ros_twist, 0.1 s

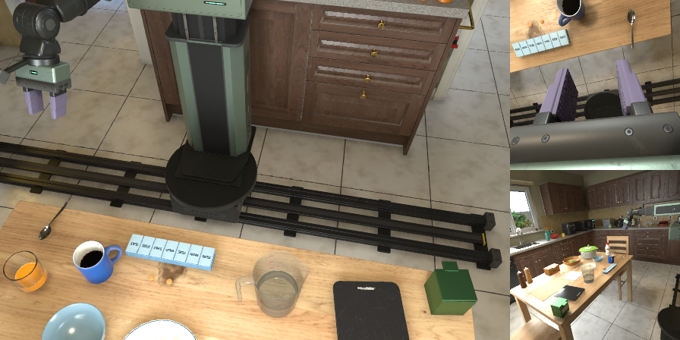R 618 -126 418, 43 -3 -90, -8 -100 -1, 46. Base. Camera 1212 455 1068, -61 -12 -78, -19 98 -1

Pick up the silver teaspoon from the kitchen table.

twist: {linear: {x: -0.078, y: -0.235, z: 0.000}, angular: {x: 0.07, y: -0.01, z: -0.04}}
gripper: {position: 0.046}
cmd_vel: {linear: {x: 0.000, y: 0.000}, angular: {z: 0.00}}
